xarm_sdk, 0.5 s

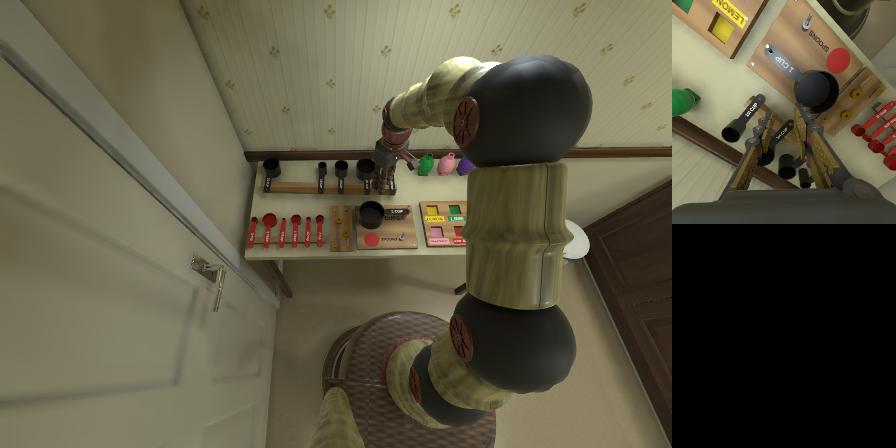R 585 94 133, -1 -1 -100, -74 67 0, 32. Camera 42 199 866, 46 4 -89, 10 -100 0
arm.set_servo_cartesian([584.5, 94.1, 132.8, 179.8, -0.7, -131.9])
arm.set_gripper_position(207)

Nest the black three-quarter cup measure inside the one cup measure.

arm.set_servo_cartesian([628.7, 135.6, 122.9, 180.3, -0.6, -168.2])
